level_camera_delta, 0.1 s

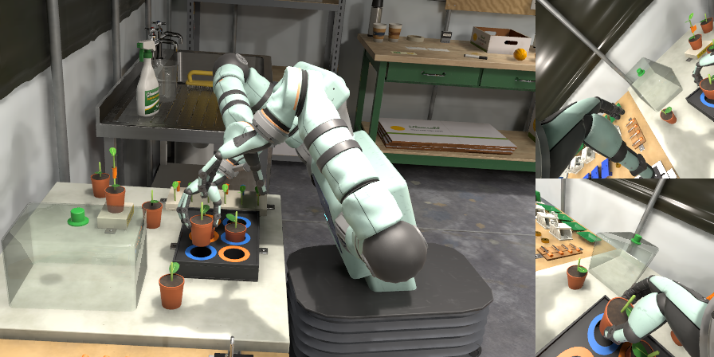R -102 599 1130, 6 94 -34, -98 0 -18, 41, tips 13 10 105, 17 63 105, 3 63 105. L -29 427 930, 0 100 0, 99 0 12, 81, tips 13 10 103, 18 -89 104, 3 -90 105. Base. Camera 704, 3 40 92, 100 -7 0

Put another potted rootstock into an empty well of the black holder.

R500503500500500500485t500512499i500493499m500495499 L501500500500500500500 B500500500
